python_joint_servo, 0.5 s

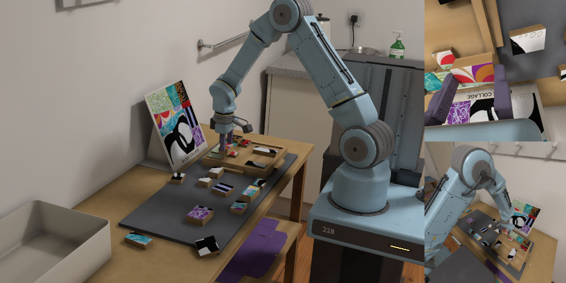R joints 108 36 6 112 -16 37 -18, -52 -460 95, 0 0 -100, 100 0 0, 49. Torso joints 545. Camera 1424 166 757, -85 -38 -37, -42 91 3
arm.servo_j([1.882, 0.632, 0.098, 1.955, -0.277, 0.653, -0.309])
arm.gripper.move(0.049)
torso.move(0.545)

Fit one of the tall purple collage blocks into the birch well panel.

arm.servo_j([1.911, 0.651, 0.095, 1.963, -0.268, 0.618, -0.325])
arm.gripper.move(0.040)
